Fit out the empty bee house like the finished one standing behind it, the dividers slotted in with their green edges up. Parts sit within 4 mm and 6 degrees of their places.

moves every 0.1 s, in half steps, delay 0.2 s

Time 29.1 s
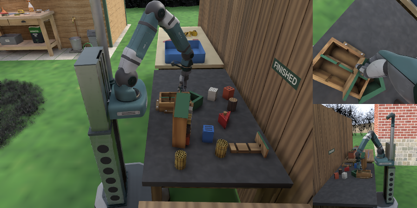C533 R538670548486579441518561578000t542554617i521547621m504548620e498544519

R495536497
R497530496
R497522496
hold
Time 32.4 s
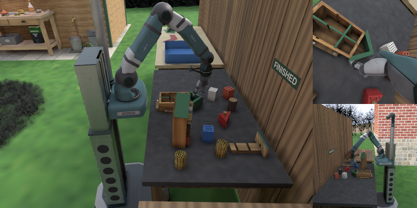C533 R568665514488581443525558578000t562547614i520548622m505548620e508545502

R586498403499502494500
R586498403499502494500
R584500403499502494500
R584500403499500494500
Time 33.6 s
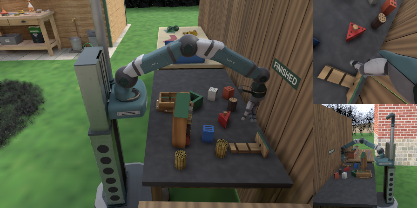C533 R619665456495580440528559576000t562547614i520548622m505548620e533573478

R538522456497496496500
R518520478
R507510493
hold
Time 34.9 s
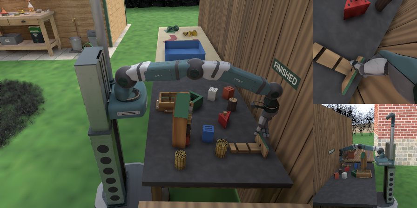C533 R629678443499579439528559576000t562547614i520548622m505548620e541599471

hold
hold
Rt482510501
hold
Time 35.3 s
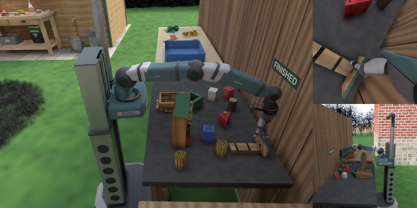C533 R629680443499579439527559576000t562547614i520548622m505548620e541600471

Rt483508501
Rt487503501
Rt489501501
Rt484502499i501498499
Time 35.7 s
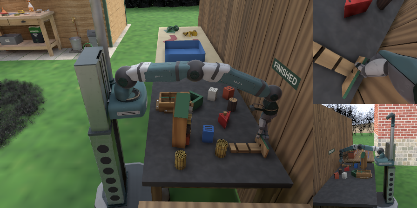C533 R629680443499579439527559576000t544555615i520548622m505548620e541600471

Rt480502499
Rt483502500i501496498
Rt486503501i501496498
Rt489503502i501496498
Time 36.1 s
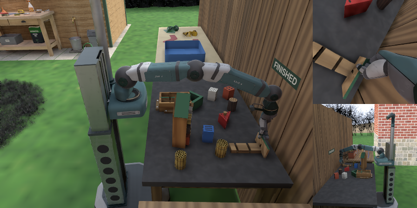C533 R629680443499579439527559576000t539554615i520548622m505548620e541600471

Rt491503502
hold
hold
R500492500
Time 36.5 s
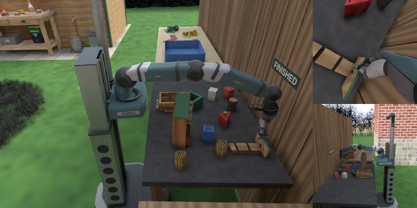C533 R629680443499579439527559576000t541553617i522547621m505548620e541600471

R500484502
R495468507502506502500
R485454515502512502500
R464450536503514504500
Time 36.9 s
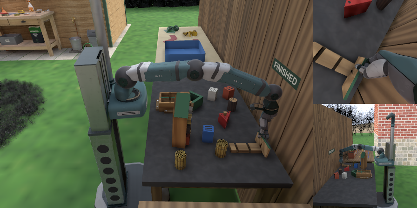C533 R629679443499579439527559576000t542553617i522547621m505548620e541599471

R446454556503514504500
R431458571503512505500
R422462577503512505500
R419464582503510505500
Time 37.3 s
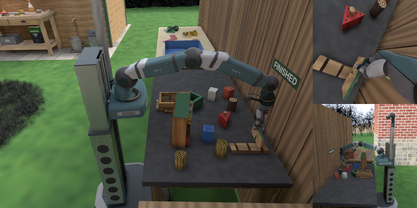C533 R622669450492580441533558574000t542553617i522547621m505548620e537583474

R417466584503506504500
R417468584503504504500
R415472585503504505500
R415476585
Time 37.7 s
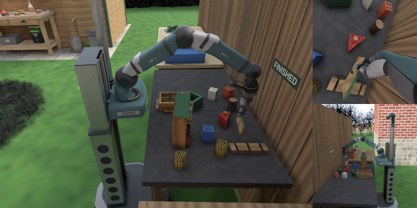C533 R606662467486581443536557573000t542553617i522547621m505548620e527563482

R416478587501502506500
R414480587501502506500
R414484587501500506500
R414490587501498506500
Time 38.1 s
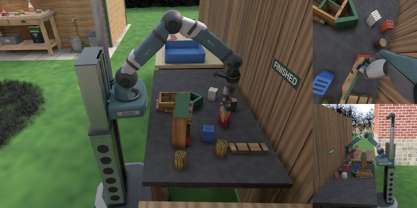C533 R588656485483582445537557574000t542553617i522547621m505548620e514549490

R414492587499498506500
R414496587499498506500
R414500589499496506500
R414504589499494506500
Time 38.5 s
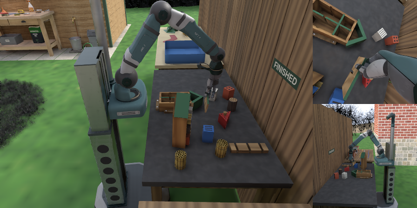C533 R569653503481582445534558574000t542553617i522547621m505548620e503541497

R414506589499494506500
R414510587499492504500
R414512587499490504500
R416516587497490505500
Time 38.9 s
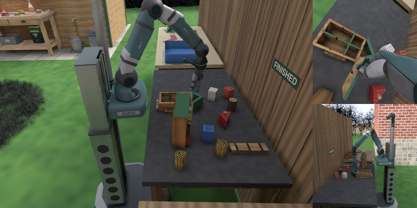C533 R551654522480581444529559575000t542553617i522547621m505548620e494538503

R421518581497488505500
R434520568496490503500
R449522551498492502500
R468524533
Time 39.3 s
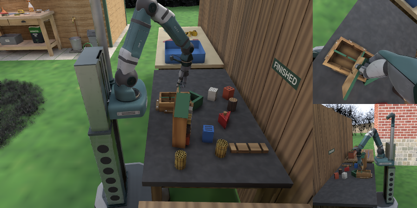C533 R533657539482579441521561576000t542553617i522547621m505548620e488537510

R482522520500496500500
R492518510500498500500
R496512503
R500506500
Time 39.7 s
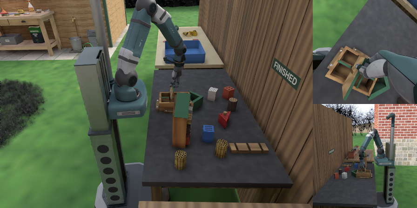C533 R525661548484578440517562576000t542553617i522547621m505548620e488538515

hold
hold
hold
R500500500504504497500
R500502500505506495500
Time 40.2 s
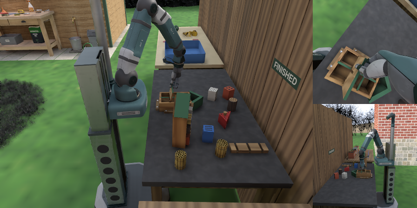C533 R525663548484578440517562576000t542553617i522547621m505548620e488539516

R498504498
R498506500
R498508500
R500510500
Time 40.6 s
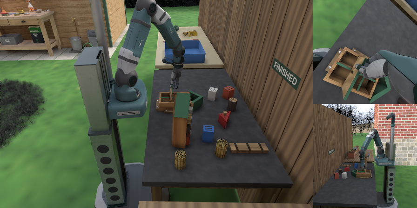C533 R525664548485580442521560577000t542553617i522547621m505548620e488538515

R498510500
R498510500
R496508501
R496508499
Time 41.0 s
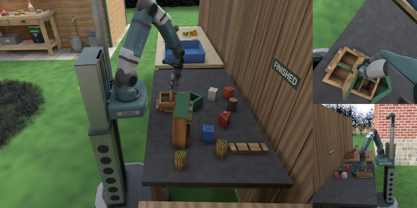C533 R524666548485580442521560577000t542553617i522547621m505548620e488539516

R496508499500498500500
R496506501
R496504501
hold
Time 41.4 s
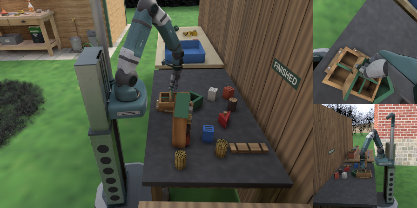C533 R524667548485580442520560577000t542553617i522547621m505548620e489540517

hold
hold
R496504501500498500500
R492510502
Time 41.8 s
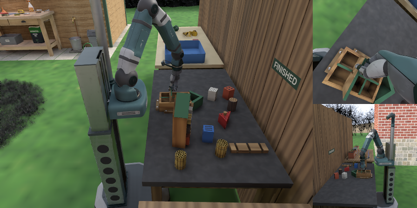C533 R523668548485580442520560578000t542553617i522547621m505548620e489540517

R490520500
R492528500500498500500
R495534497
R497536496500500500500
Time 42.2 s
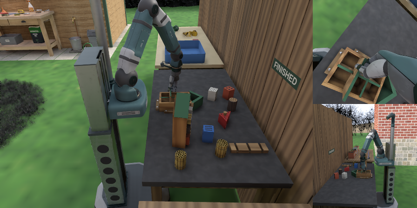C533 R522671549486580442519560578000t543552617i522546621m505548620e490540518

R497530496
R498520498
R500510498
hold
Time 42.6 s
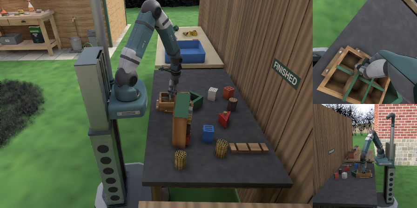C533 R522677549487580442519560578000t543552617i522546620m505548620e493543522

hold
hold
Rt512494500i499503502
Rt513490500i499505502
Rt514487501i499506503
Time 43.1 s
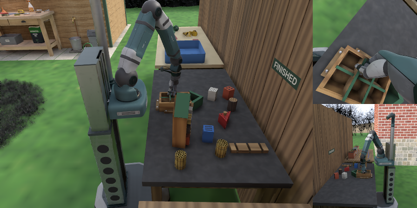C533 R522678549487580442518560578000t544552617i522546621m505548620e493544523

Rt512497496i498503501
Rt511505493i499499499
Rt511509491i500497498
Rt508507493
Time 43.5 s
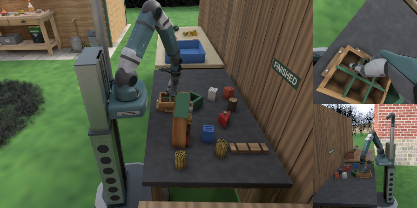C533 R522678549487580442519560578000t560543616i520551623m505548620e494544523

Rt504504496m500500499
hold
Ri500499500
Rm499500501
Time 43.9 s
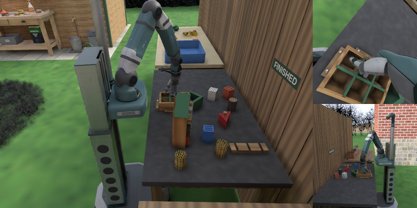C533 R522678549487580442519560578000t569551608i520548621m505548619e494544523

Rm499501502
Rm499501502
R502500500t497498502m500500501
R504498499500502500500t495497504m501500499
R504490499t494496505
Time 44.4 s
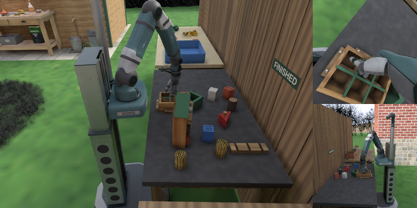C533 R522678549487580442519560578000t569551608i520547621m504549621e494544523

R502478500
R500464500t497498502
R500456500
R500462500
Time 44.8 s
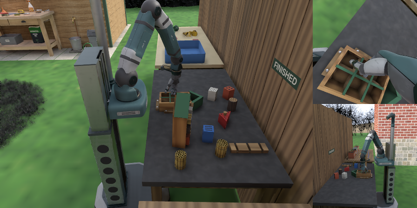C533 R522675549486580442519560578000t563548613i520547621m505548620e493543521

R500476500
R500490500
hold
hold
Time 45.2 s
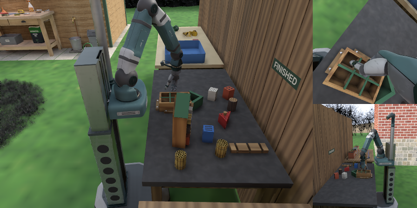C533 R522668549486580442519560578000t562547613i520547621m505548620e489540517

R511494494500512500500t476488510i501521504m499518505
R525490485500528500500t458468511i501531504m499531505
R553486469500550500500t462469509
R579486455500566500500i500515500m500516501
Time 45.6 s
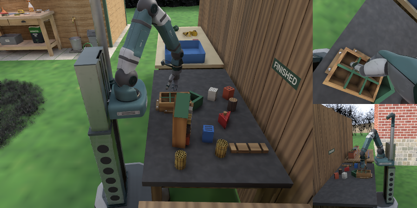C533 R524667548483580443524560577001t551541619i521557624m504557623e489539517

R599486443500574500500t491491500
R606488438500576500500t493498500i500502500
R609490433500574500500
R612490430500574500500t497500500
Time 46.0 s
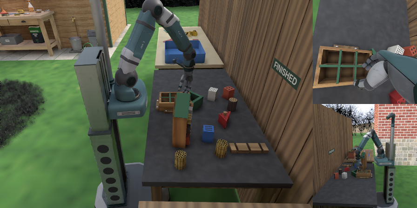C533 R540664538458580457556560557050t519514625i521578625m504579625e495540512

R616490429500572500500
R616492429500568500500
R612494430500566500500
R612494430500564498500
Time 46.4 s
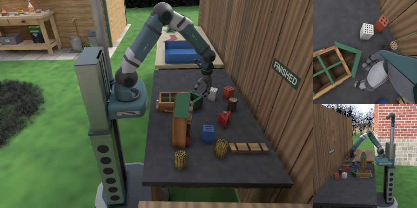C533 R563662525442580485577560520050t515514625i521579625m504579625e506545505

R612498430500562498500
R610504431500558498500
R601512437500552500500
R589518445500546500500
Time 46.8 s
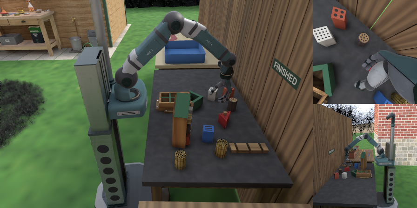C533 R586661511441580512578561484050t515514625i521579625m504579625e518553497

R560524463500532498500
R532524479500516498500
R511516494500506498500
hold
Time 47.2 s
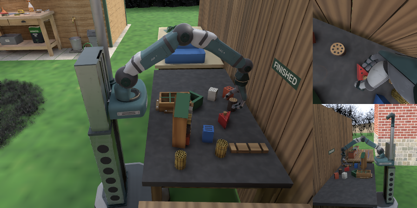C533 R602665502446580529570561462050t515514625i521579625m504579625e529565492

hold
hold
R498512500
R498528498
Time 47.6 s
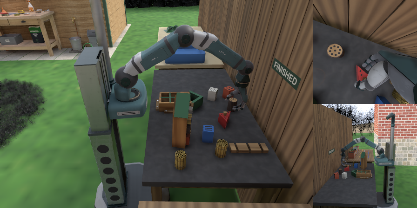C533 R603667501447580529570560461050t515514625i521579625m504579625e530566491

R498550498
R500566498
R498566498
R500556498
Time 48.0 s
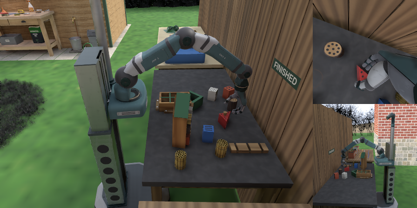C533 R602676501447580529570560461050t515514625i521579625m504579625e532571491

R500538500
R498524500500498500500
R489510506500492500500
R478502513500482500500
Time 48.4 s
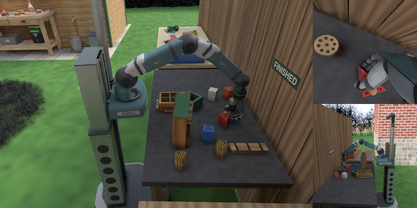C533 R602685501447580529570560461050t515514625i521579625m504579625e535575491

R469498519500464500500
R463498520500446500500
R458500517500436500500
R457500511500434500500
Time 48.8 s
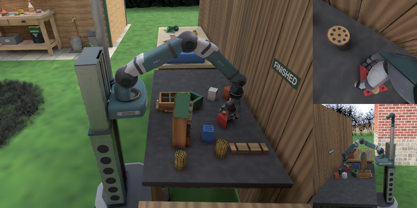C533 R597685503443580518576560476050t515514625i521579625m504579625e534573493

R456500505500434500500
R455500501500434500500
R456500497500434500500
R457500490500434500500
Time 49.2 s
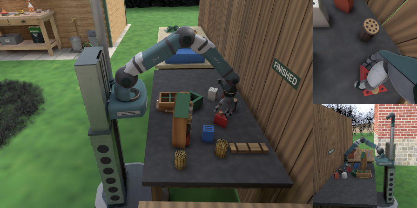C533 R588686504441580490579560514050t515514625i521579625m504579625e531569495

R458500484500434502500
R459498480500434502500
R462500475500434500500
R466500472500436500500
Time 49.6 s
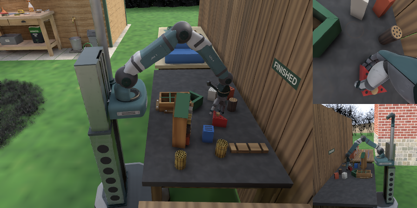C533 R579686501453580463563560549050t515514625i521579625m504579625e527564496

R471500467500436502500
R474500464500434502500
R479500459500434500500
R483498458500434500500
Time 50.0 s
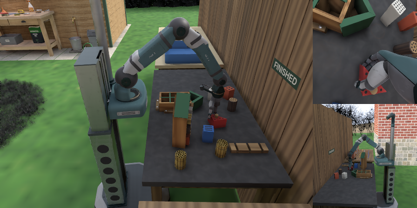C533 R573686494475580445534560572050t515514625i521579625m504579625e524559495

R489500457500434500500
R493500456500434500500
R499500455500434502500
R505500456500434502500
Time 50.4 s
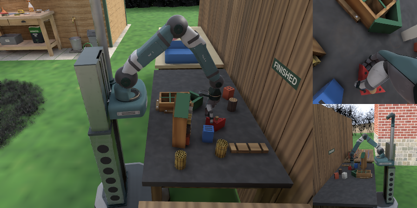C533 R571686485503580440496560580050t515514625i521579625m504579625e521556492

R510500457500434500500
R514500458500436500500
R519500462500436500500
R523500465500438500500
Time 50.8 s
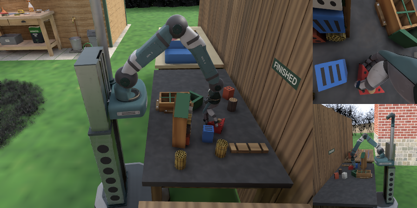C533 R573686476530580448460560569050t515514625i521579625m504579625e520555488

R519500474500452500500
R513500483500468500500
hold
R504500497500496500500
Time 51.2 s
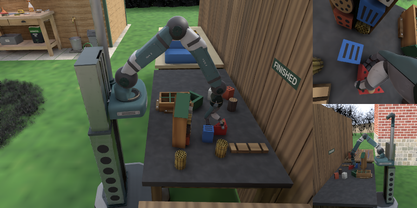C533 R578686470548580464436560548050t515514625i521579625m504579625e521556483

hold
hold
hold
R491490508500506498500
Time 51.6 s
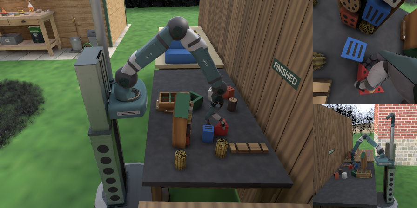C533 R579686470549580466434560546050t515514625i521579625m504579625e521556483

R484478513499514496500
R486456521500534490500
R489438527503556485500
R490444539504566481500
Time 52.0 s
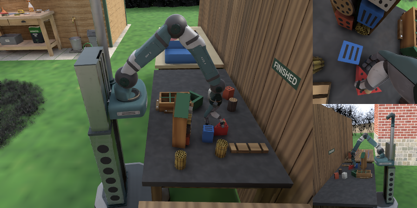C533 R577682471548579462439561550050t515514625i521579625m504579625e519554484

R489462547508568480500
R496476540511568482500
R504482528513568483500
R509488514515568483500
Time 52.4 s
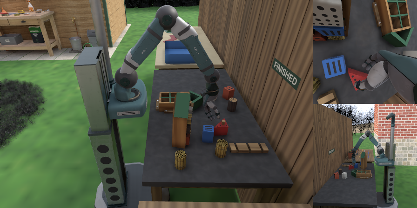C533 R574672479536575445478565573050t515514625i521579625m504579625e510546488

R514488507517568482500
R517488503519568482500
R518488500521566483500
R518488496521566483500
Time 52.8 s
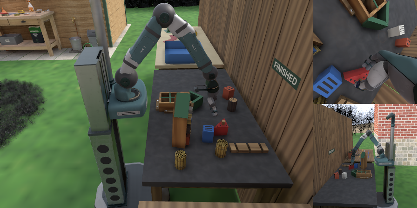C533 R576669481517578440525555580050t515514625i521579625m504579625e507544489

R519488494523566483500
R519488492525564483500
R518488490525564483500
R518490488527564484500
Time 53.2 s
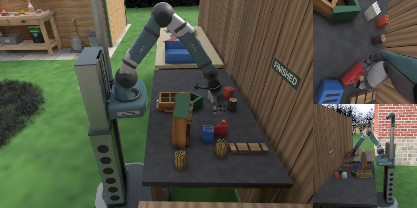C533 R579667481500587450567537565050t515514625i521579625m504579625e506543488

R516492487529562484500
R516492487531562481500
R516494487531560481500
R514498489531554481500
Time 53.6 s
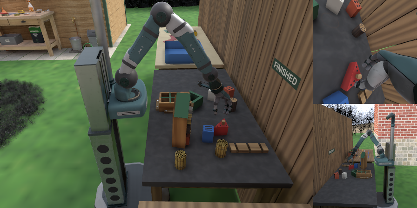C533 R582665479492595471593517533050t515514625i521579625m504579625e505542486

R512504489527548484500
R508508490520534488500
R505510493513520493500
R502508498505508497500
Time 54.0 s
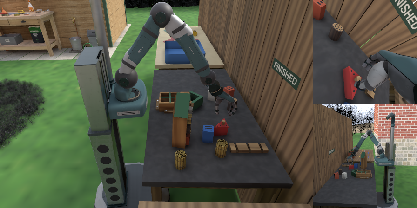C533 R586665478498600494600502497050t515514625i521579625m504579625e504542484

hold
hold
hold
R500502488500502500500t500505500i500495500m500495500
R498506478500506500500
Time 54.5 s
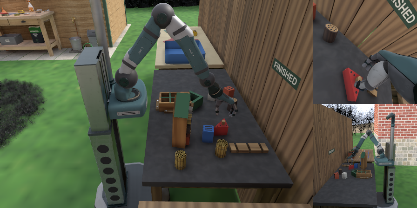C533 R586667477500600498600500491050t515514625i521579625m504579625e506543483

R497526476t500505500i500495500m500495500
R498544482500504500500t500505500i500495500m500495500
R500544492t500503499i500498500m500499500
R499530496t501515497i500491498m500495499
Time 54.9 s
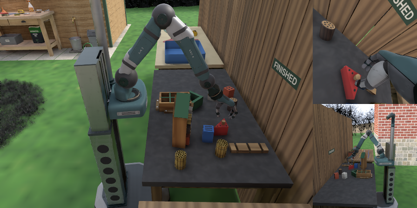C533 R586669474500600498599500489041t516518625i521575625m504575625e507544482

R500516498t500506499i500496500m500498500
R500510498t501515497i500490498m500494499
R500504500t499494502i500504501m500501501
hold
